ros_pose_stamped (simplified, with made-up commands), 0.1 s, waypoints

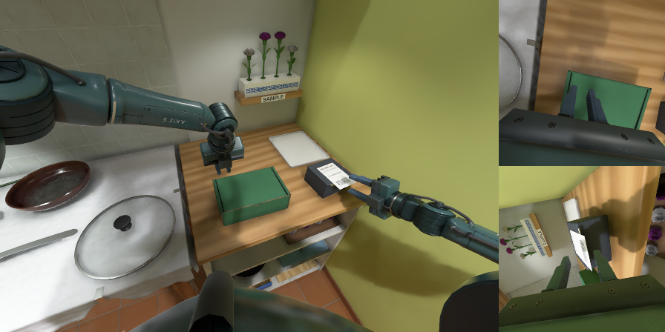R 483 -406 93, 89 29 -35, -33 -11 -94, 44. L 557 9 146, 28 4 -96, 17 -98 1, 20. Base. Head -8 42. Camera 112 -12 549, 74 -10 -66, -14 -99 0
right_pose: {position: {x: 0.4834, y: -0.4059, z: 0.0928}, orientation: {x: -0.665, y: 0.481, z: -0.335, w: 0.462}}
right_gripper: {position: 0.0439}
left_pose: {position: {x: 0.5567, y: 0.0087, z: 0.1456}, orientation: {x: -0.986, y: -0.087, z: -0.145, w: 0.010}}
left_gripper: {position: 0.0198}
base: {forward: 0.0000, left: 0.0000, turn_left: 0.000}
head: {pan: -0.138, tilt: 0.727}

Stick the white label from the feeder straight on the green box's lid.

right_pose: {position: {x: 0.4992, y: -0.4007, z: 0.0870}, orientation: {x: -0.665, y: 0.481, z: -0.339, w: 0.460}}
left_pose: {position: {x: 0.5567, y: 0.0088, z: 0.1456}, orientation: {x: -0.985, y: -0.085, z: -0.147, w: 0.007}}
base: {forward: 0.0002, left: -0.0002, turn_left: 0.000}
head: {pan: -0.150, tilt: 0.728}
